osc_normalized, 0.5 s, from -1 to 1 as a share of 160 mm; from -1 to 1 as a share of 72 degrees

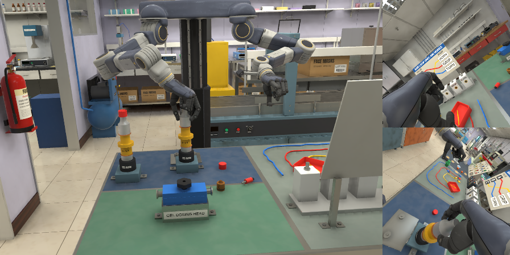R 535 -134 198, 0 -1 -100, 15 99 -1, 30, tips 15 24 124, 24 69 125, 6 69 125, -10 41 58, -21 40 53. L 500 208 213, 52 0 -85, -85 0 -52, 34, tips 16 -13 109, 15 -81 110, 6 -44 74, -9 -40 66, -21 -39 59. Base. Camera 1572 -255 488, -94 13 -30, 14 99 -3

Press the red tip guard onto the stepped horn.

[0.001, 0.002, 0.001, 0.001, 0.002, -0.688, 0.68, 0.000, -0.013, 0.004, 0.001, 0.007, 0.003, 0.001, 0.007, 0.003, -0.005, 0.015, -0.017, -0.002, 0.007, -0.006, 0.000, 0.000, 0.000, 0.000, 0.000, 0.000, 0.28, 0.000, 0.000, 0.000, 0.000, 0.000, 0.000, 0.000, 0.000, 0.000, 0.000, 0.000, 0.000, 0.000, 0.000, 0.000, 0.000, 0.000, 0.000]
